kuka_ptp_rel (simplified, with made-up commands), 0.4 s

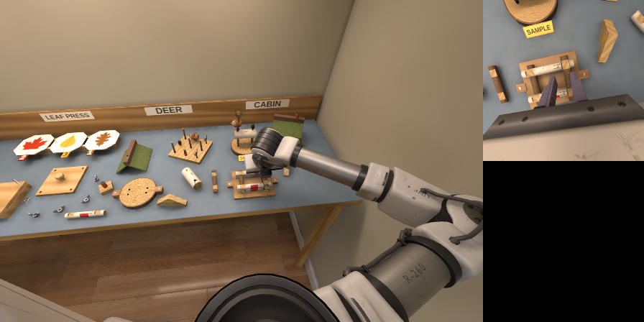R joints 54 91 -93 129 -113 76 55, 698 89 70, 41 9 -91, 39 -92 8, 26. Torso joints 667. Base. Camera 246 23 598, 66 20 -73, 29 -96 0

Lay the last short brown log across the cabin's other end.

PTP_REL {A1 -11.31, A2 -0.16, A3 1.78, A4 -0.63, A5 1.41, A6 3.33, A7 8.40}
GRIP(31.4)
